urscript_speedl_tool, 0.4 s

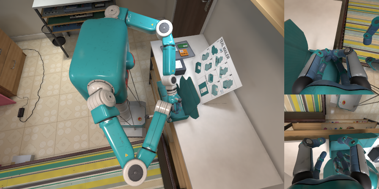R 115 843 279, 11 98 13, 55 -17 82, 45, tips 0 -29 123, 29 0 123, 0 29 123, -29 0 123. L 208 866 317, 27 67 -69, -48 -53 -70, 2, tips 0 8 118, 3 0 120, 0 -8 118, -5 0 118. Base. Camera 1014, -1 89 46, 100 1 0

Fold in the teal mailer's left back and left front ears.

speedl(in_tool([0.000, 0.000, 0.000, 0.00, 0.00, 0.00]), a=5) # right
rq_move(164) # right
set_thumb([0.000, 0.000, 0.000]) # right
set_index([0.000, 0.000, 0.000]) # right
set_middle([0.000, 0.000, 0.000]) # right
set_ring([0.000, 0.000, 0.000]) # right
speedl(in_tool([0.000, 0.000, 0.000, 0.00, 0.00, 0.00]), a=5) # left
rq_move(240) # left
set_thumb([0.000, 0.013, 0.006]) # left
set_index([0.018, 0.000, 0.014]) # left
set_middle([0.000, -0.017, 0.011]) # left
set_ring([-0.018, 0.000, 0.011]) # left
set_base([0.000, 0.000, 0.000])
